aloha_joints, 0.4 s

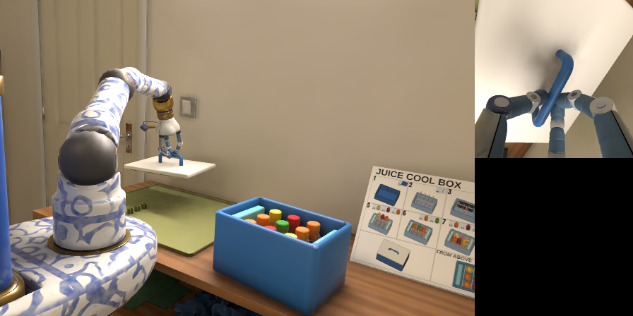R joints -44 61 -38 44 28 66 19, 673 325 205, 29 2 -96, 96 1 29, 7, tips 0 -17 146, 9 6 142, -1 7 145. Torso joints 585. Base. Camera -398 -620 493, 84 51 -20, 53 -85 6
[-0.767, 1.071, -0.656, 0.769, 0.489, 1.147, 0.339, 0.05, 0.000, -0.017, 0.146, 0.009, 0.006, 0.142, -0.001, 0.007, 0.145, 0.585, 0.000, 0.000, 0.000]

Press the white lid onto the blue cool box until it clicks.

[-0.848, 0.831, -0.723, 1.142, 0.475, 1.047, 0.216, 0.13, 0.000, 0.008, 0.131, -0.014, -0.008, 0.125, 0.024, -0.014, 0.118, 0.585, 0.000, 0.000, 0.000]
